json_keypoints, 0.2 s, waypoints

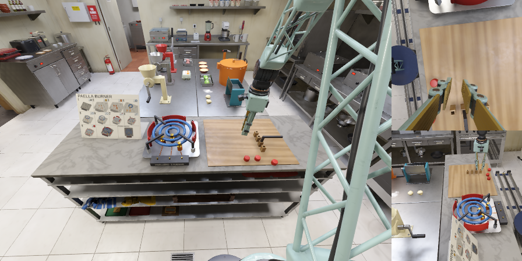R 691 -96 164, 1 3 -100, 97 -25 0, 28. Camera 64 208 726, 75 -2 -67, -3 -100 0
{"arm": {"points": [690.5, -99.8, 283.6, 667.8, -89.6, 163.8, 714.7, -101.7, 163.6]}}

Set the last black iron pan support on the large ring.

{"arm": {"points": [698.5, -157.8, 283.7, 676.1, -150.2, 163.6, 723.2, -161.7, 163.8]}}
